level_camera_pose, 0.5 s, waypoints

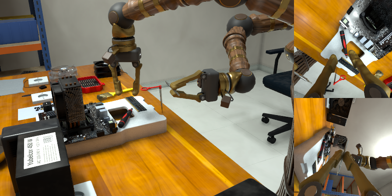R 69 293 755, -97 0 -25, 0 -100 0, 3. L -69 304 795, 1 100 -3, -98 2 18, 33. Camera 1193, -1 39 92, 100 3 0
R517573439403500475500400500003 L483576449501600497402502518033

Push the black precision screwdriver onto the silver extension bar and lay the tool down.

R517573439403499475501400500000 L482590449500600500403500525033
